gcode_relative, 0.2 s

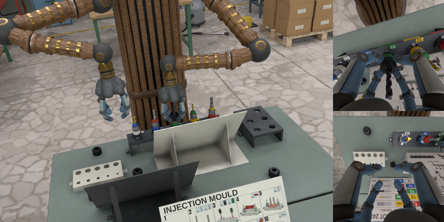R 451 -282 1127, 0 1 -100, 70 71 1, 58, tips 0 -39 179, 39 0 179, 0 39 179, -39 0 179. L 350 -2 982, 1 0 -100, -50 86 0, 42, tips 0 32 178, 31 0 178, 0 -30 178, -30 -1 177. Base. Camera 1718 -282 1884, -84 15 -53, 23 97 -10

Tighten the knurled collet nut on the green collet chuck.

T1 G91 G1 X0.0 Y0.0 Z0.0 A0.0 B0.0 C0.0 S57.5
T2 G91 G1 X0.0 Y0.3 Z-0.1 A0.1 B0.0 C-0.6 S27.1
